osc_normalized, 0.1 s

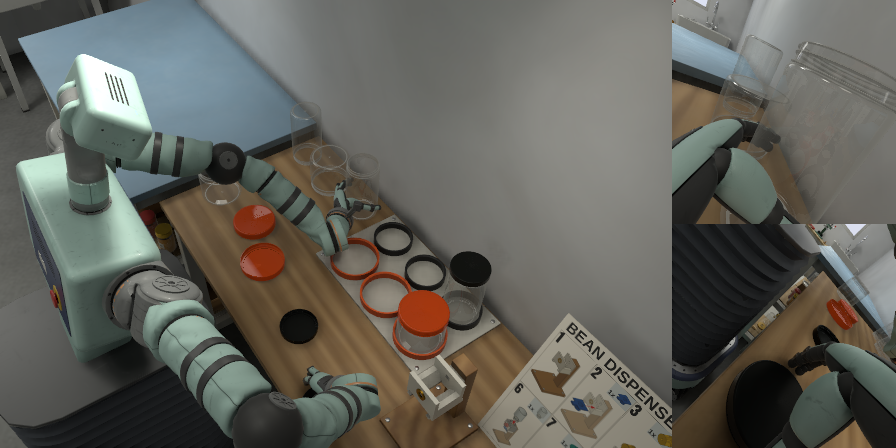R 297 -372 11, 0 0 -100, 3 100 0, 81, tips 13 -19 99, 17 96 100, 4 97 101. L 675 30 54, 95 6 -31, 6 -100 0, 81, tips 13 18 99, 18 -95 101, 4 -96 101. Base. Camera 7 -872 1173, 37 57 -74, 84 -54 0

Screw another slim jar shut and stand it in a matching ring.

[0.000, 0.000, 0.000, 0.000, 0.000, 0.000, -1.00, 0.000, 0.000, 0.000, 0.000, 0.000, 0.000, 0.000, 0.000, 0.000, 0.000, 0.000, 0.000, 0.000, 0.000, 0.000, -1.00, 0.000, 0.009, -0.001, 0.001, -0.013, -0.006, 0.000, -0.006, -0.001, 0.000, 0.000, 0.000]
